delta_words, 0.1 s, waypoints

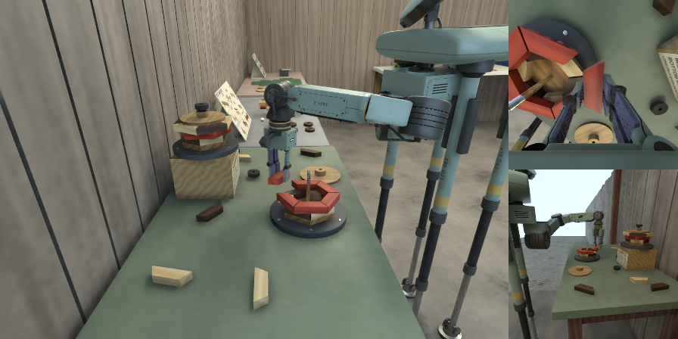R 64 417 870, 0 100 0, -77 0 64, 29. Base. Camera 531, -2 42 91, 100 4 0

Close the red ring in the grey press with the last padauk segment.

R right 21 down 7 near 25 ccw 6 close 10 B500500500
